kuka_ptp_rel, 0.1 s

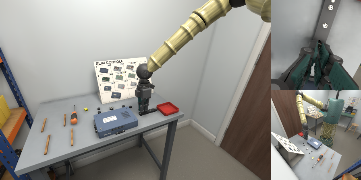R joints 127 45 19 107 109 44 152, 685 -404 42, 0 -1 -100, -91 43 0, 7. Torso joints 664. Base. Camera 329 110 472, 57 -70 -44, -77 -63 1

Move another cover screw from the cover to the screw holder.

PTP_REL {A1 -0.13, A2 -0.07, A3 -0.02, A4 0.01, A5 -0.09, A6 -0.13, A7 0.12}
GRIP(4.9)
